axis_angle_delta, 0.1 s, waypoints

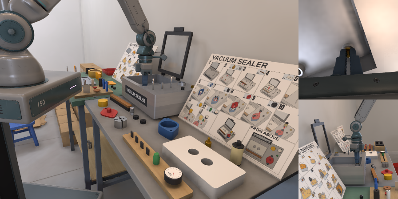R 438 311 91, 0 0 -100, 30 -95 0, 6. Camera 560 -583 337, -10 94 -32, 99 12 3

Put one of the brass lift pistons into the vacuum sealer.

position: 0.0 0.0 0.0; rotation: 0.88 0.47 0.02 0.6; gripper: 1.8
